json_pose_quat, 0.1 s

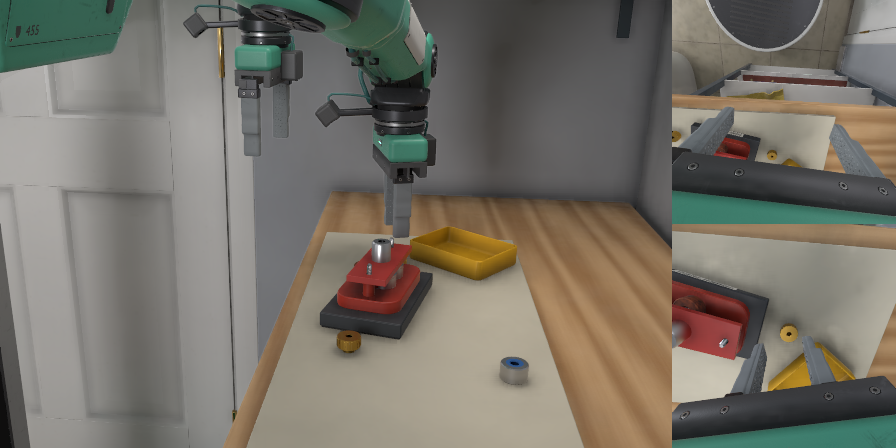R 490 145 80, 1 0 -100, -36 93 0, 42. L 313 151 181, 0 0 -100, 0 100 0, 110. Camera 621 -777 382, -21 93 -31, 97 23 1
{"right": {"position": [0.490, 0.145, 0.080], "rotation": [0.004, -0.184, 0.983, 0.001], "gripper": 0.042}, "left": {"position": [0.313, 0.151, 0.181], "rotation": [0.001, 0.000, -1.000, 0.001], "gripper": 0.110}}

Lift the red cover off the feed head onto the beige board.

{"right": {"position": [0.490, 0.117, 0.116], "rotation": [0.001, -0.119, 0.993, 0.000]}, "left": {"rotation": [0.001, 0.000, -1.000, 0.000]}}
